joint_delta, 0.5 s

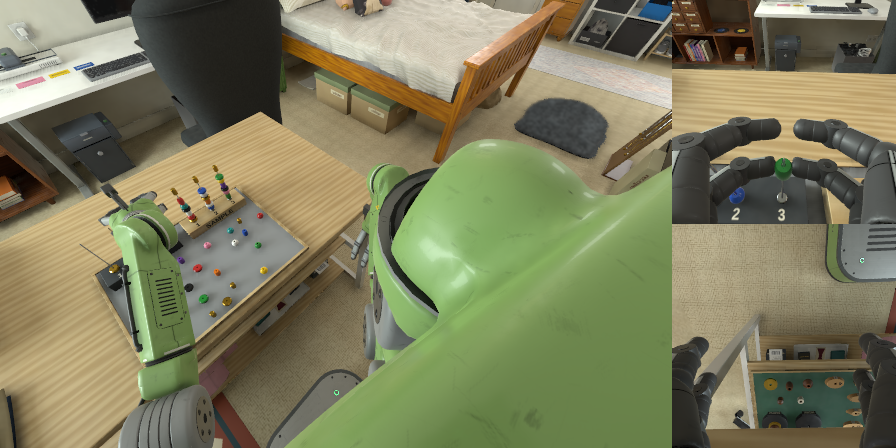R joints 51 -33 65 81 118 150 -22, 286 -450 -5, 0 0 -100, 1 100 0, 126, tips 18 -74 147, 18 74 147, -18 74 147, -18 -74 147. L joints -28 11 43 59 133 67 -79, 732 -29 159, 89 -1 -46, -1 -100 0, 9, tips 18 14 129, 18 -10 129, -18 -13 131, -18 14 130. Torso joints 637. Base. Camera 82 -56 675, 40 -44 -81, -74 -68 0

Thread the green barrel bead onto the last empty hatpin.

L499500418473490385608499t500501501i500500500m500504498r500497498 B500500500
